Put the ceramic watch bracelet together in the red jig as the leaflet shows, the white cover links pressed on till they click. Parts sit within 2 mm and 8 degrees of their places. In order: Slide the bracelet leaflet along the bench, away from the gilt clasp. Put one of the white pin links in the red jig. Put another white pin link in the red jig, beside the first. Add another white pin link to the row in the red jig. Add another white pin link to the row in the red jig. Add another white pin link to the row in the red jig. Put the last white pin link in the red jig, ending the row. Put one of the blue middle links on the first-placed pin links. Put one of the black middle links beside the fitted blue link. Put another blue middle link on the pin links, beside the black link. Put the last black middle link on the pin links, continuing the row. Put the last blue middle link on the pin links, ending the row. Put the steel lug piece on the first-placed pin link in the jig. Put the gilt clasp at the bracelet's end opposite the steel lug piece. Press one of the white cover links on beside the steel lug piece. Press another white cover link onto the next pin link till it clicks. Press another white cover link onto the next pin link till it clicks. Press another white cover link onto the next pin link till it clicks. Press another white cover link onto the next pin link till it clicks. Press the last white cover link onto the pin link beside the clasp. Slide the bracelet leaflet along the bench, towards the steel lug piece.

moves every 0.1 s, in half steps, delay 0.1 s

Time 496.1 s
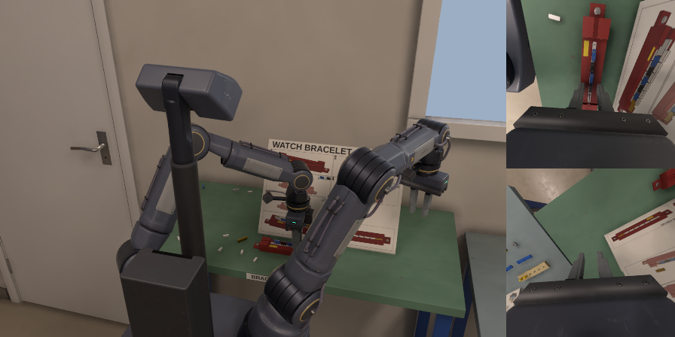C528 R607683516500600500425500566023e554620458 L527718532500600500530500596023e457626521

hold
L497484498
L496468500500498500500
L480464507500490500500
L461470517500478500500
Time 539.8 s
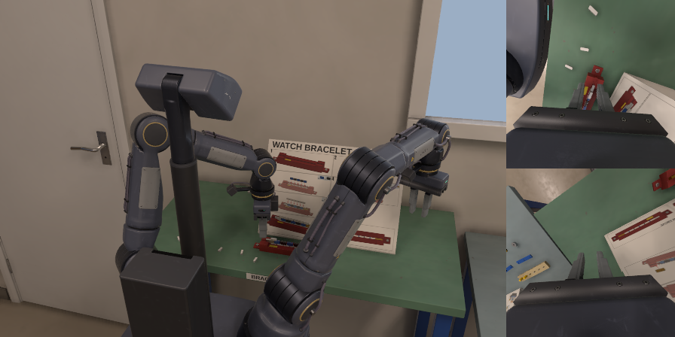C528 R607683516500600500425500566023e554620458 L500711537500600500500500600023e432617516

L454498499500464500500
L454498499500464500500
L456500500500464500500
L456500500500464500500
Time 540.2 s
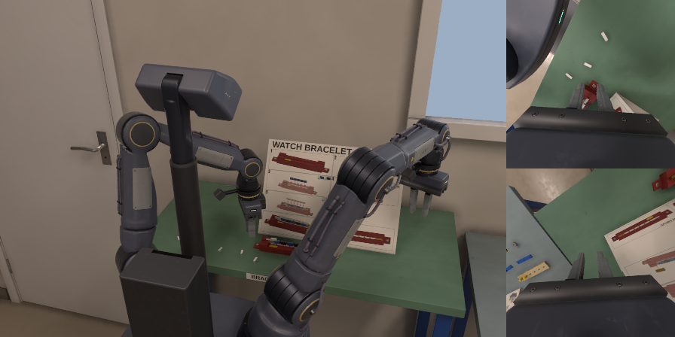C528 R607683516500600500425500566023e554620458 L491710537500600500472500596023e425615512

L456500500500466500500
L454502499500464500500
L455504498500464500500
L457506499500464500500
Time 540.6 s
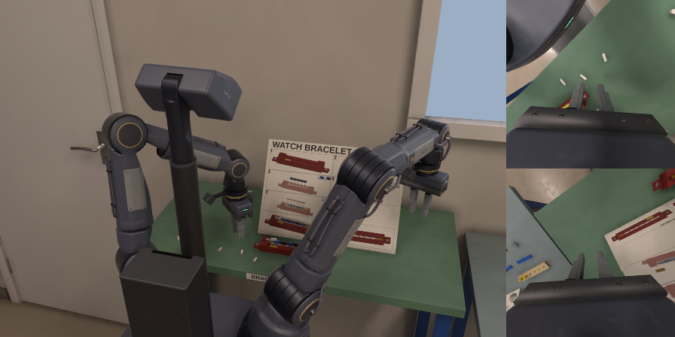C528 R607683516500600500425500566023e554620459 L482711538500600500448500585023e418614509

L456508500500464500500
L459512500500466500500
L463516500500468500500
L472518500500472500500
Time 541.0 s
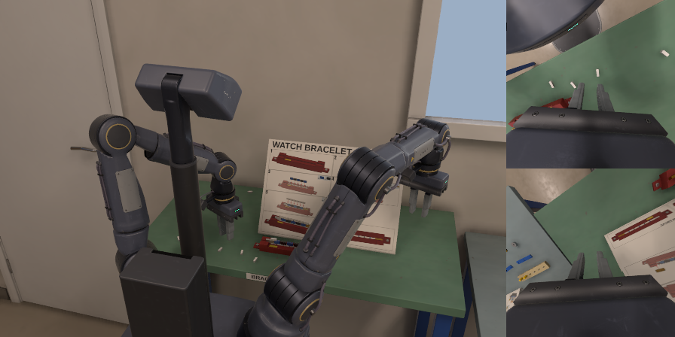C528 R607683516500600500425500566023e554620459 L473713538501600500427500569023e412614507

L482518499500478500500
L488520498499484502500
L492520498500492500500
L497516498
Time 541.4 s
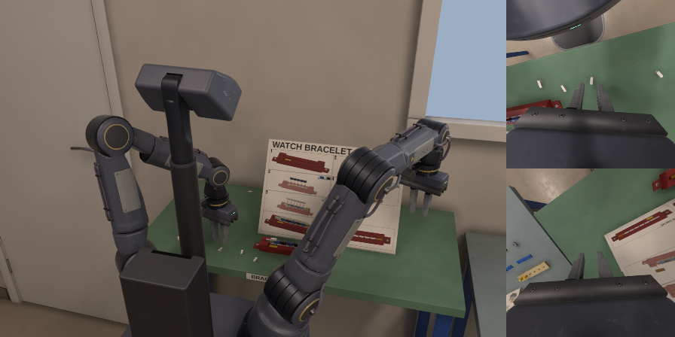C528 R607683516500600500425500566023e554620459 L470718538500600500418500557023e413614507

L498510499
hold
hold
hold
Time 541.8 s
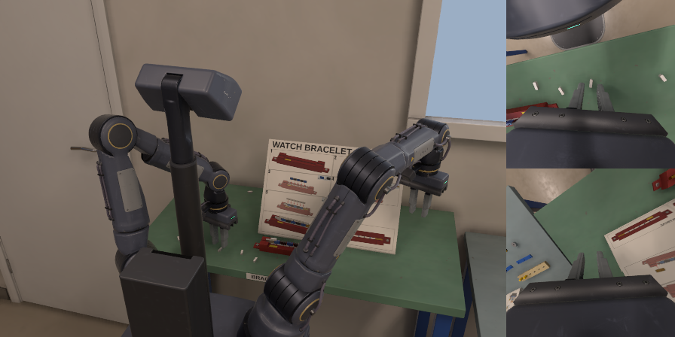C528 R607683516500600500425500566023e554620459 L470720538500600500418500557023e414614508

hold
L498500499500498500500
hold
hold
hold
L497498498
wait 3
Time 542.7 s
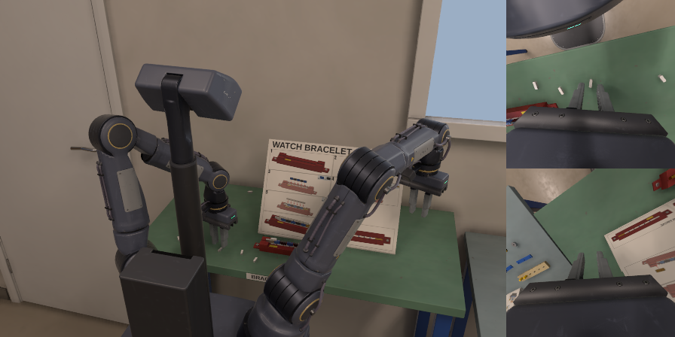C528 R607683516500600500425500566023e554620459 L469720538500600500417500556023e414614508

hold
L498508499
L497516498
L497520498
L497516498
L498512499
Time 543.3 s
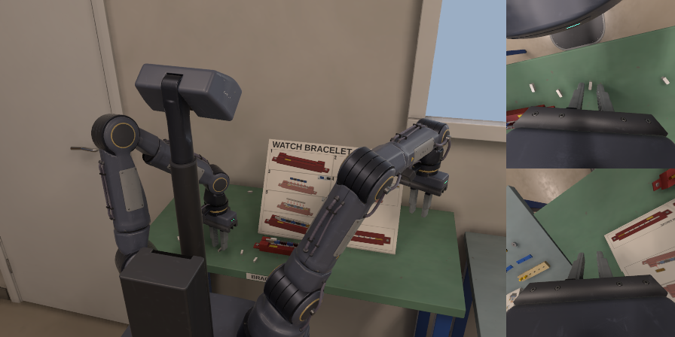C528 R607683516500600500425500566023e554620459 L469723538500600500417500556023e416615509

L498506499
L498502499
hold
L498500499500500500477
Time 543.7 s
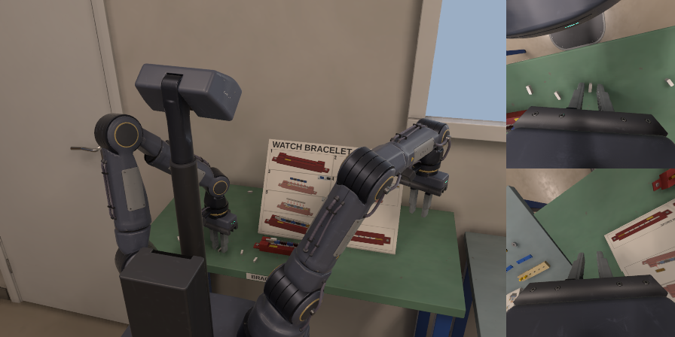C528 R607683516500600500425500566023e554620458 L469725538500600500417500556023e417615510

hold
hold
hold
hold
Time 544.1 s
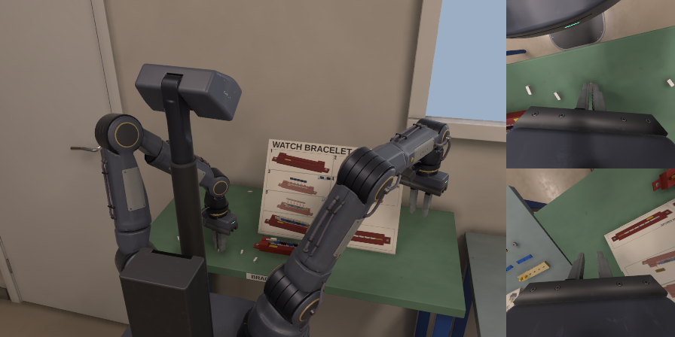C528 R607683516500600500425500566023e554620458 L469725538500600500417500556005e417615510

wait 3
L499486497500502500500
L499472497500506500500
L501464498500514500500
L507464499500522500500
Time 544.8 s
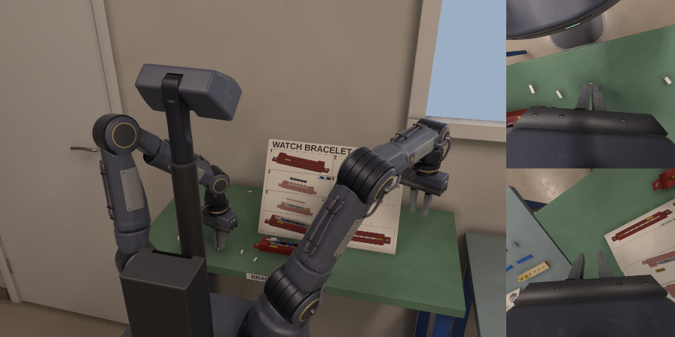C528 R607683516500600500425500566023e554620459 L469721538500600500419500559005e414614508

L518466496500528500500
L530468496500532500500
L537472496500536500500
L540480498500536500500
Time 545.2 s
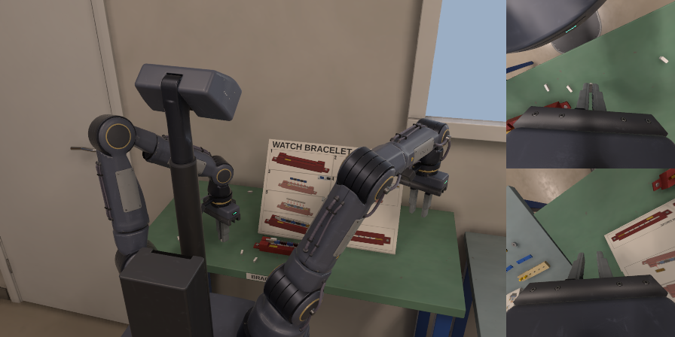C528 R607683516500600500425500566023e554620459 L475714537500600500434500575005e415614508

L544486495500536500500
L546490496500534500500
L546492496501534498500
L546494496501536498500
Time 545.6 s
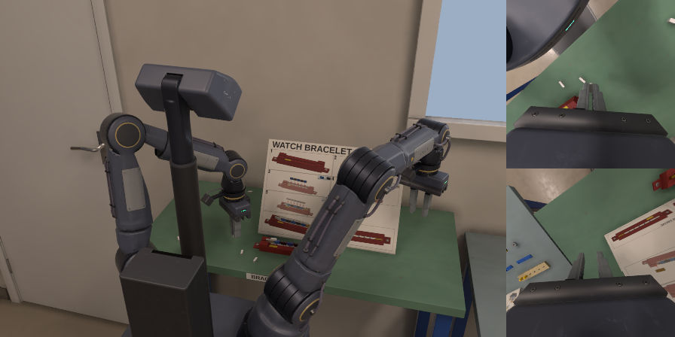C528 R607683516500600500425500566023e554620459 L484711537499600500456500590005e422615511

L546498496500536500500
L549500495500536500500e542506510
L548500497500536500500
L546498496501534498500
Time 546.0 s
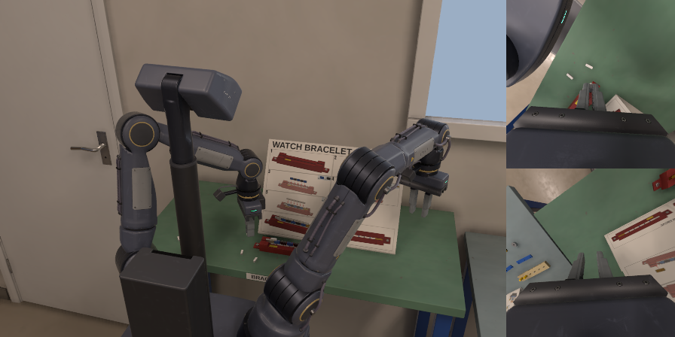C528 R607683516500600500425500566023e554620458 L495711536499600500482500598005e431616514

L546498496501534498500
L546500496501536498500
L544502495498534499500
L540502498498530499500
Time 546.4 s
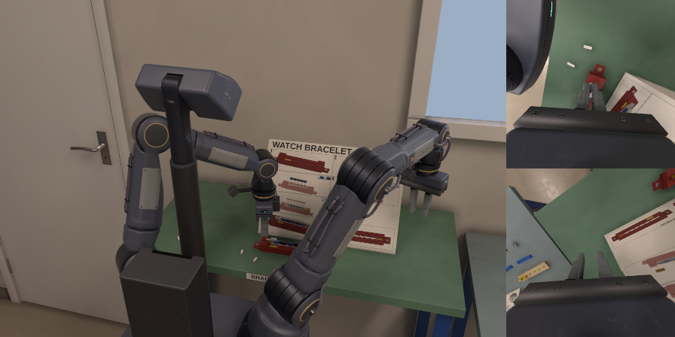C528 R607683516500600500425500566023e554620458 L506711536500600500509500600005e438619518

L536502497500526500500
L529502498501522498500
L521506496501516498500
L513510498500508500500
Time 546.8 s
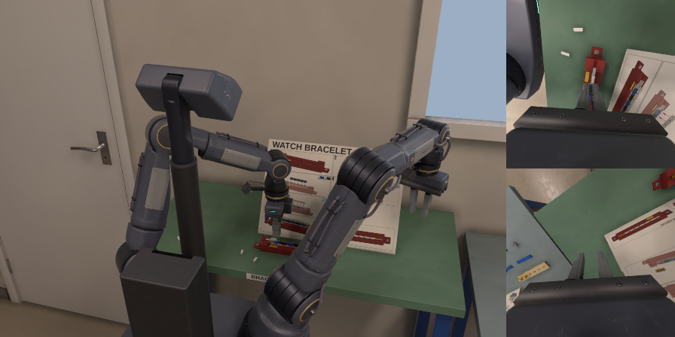C528 R607683516500600500425500566023e554620458 L513711536500600500527500596005e444621520

L507510499500504500500
L501506498
L497504498
hold
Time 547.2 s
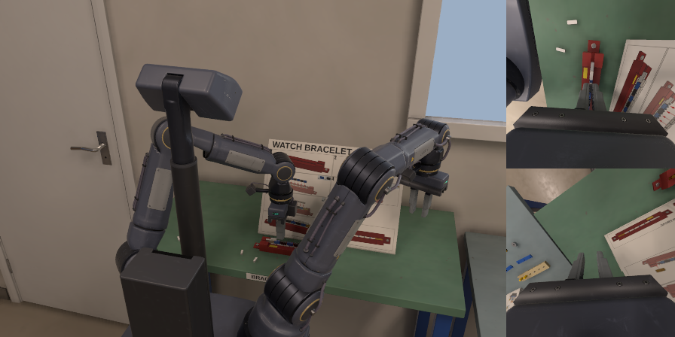C528 R607683516500600500425500566023e554620458 L515714536500600500530500595005e445622521

hold
L498498499
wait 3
L498502499
L498504499
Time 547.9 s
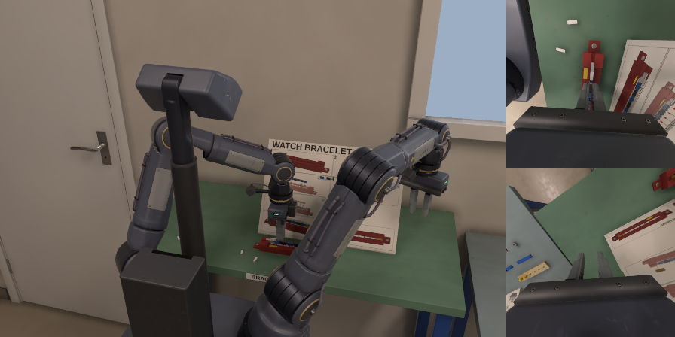C528 R607683516500600500425500566023e554620458 L515714536500600500530500595005e446622521

L498506499
L498506499
L497506498
L497508498
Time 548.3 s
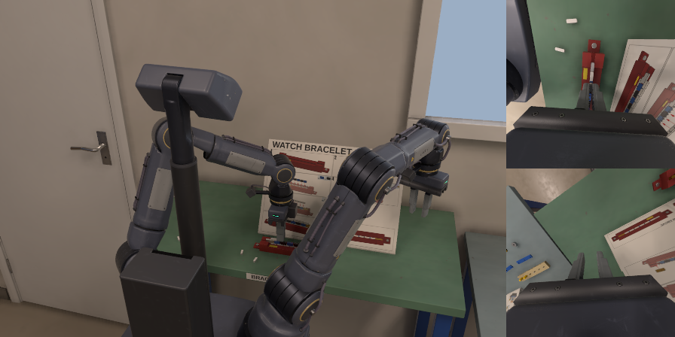C528 R607683516500600500425500566023e554620458 L515715536500600500530500595005e446622521

hold
hold
hold
L498504499
